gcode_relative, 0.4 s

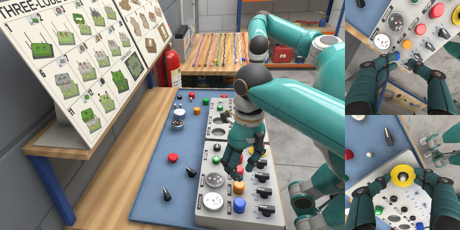R 347 -168 899, 2 0 -100, -87 50 -1, 49, tips 0 -34 146, 12 32 147, -12 32 147. L 410 339 988, 0 0 -100, -79 -62 0, 21, tips 0 20 145, 12 -18 147, -12 -19 147. Base. Camera 460 786 1435, 20 -82 -54, -98 -19 -8

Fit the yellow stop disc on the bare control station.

T1 G91 G1 X0.0 Y0.0 Z0.0 A0.0 B0.0 C0.0 S58.3
T1 M100 (thumb) 0.0 -8.8 0.7
T1 M100 (index) 0.0 8.2 0.3
T1 M100 (middle) 0.0 8.6 0.3
T2 G91 G1 X0.0 Y0.0 Z0.0 A0.0 B0.0 C0.0 S21.2
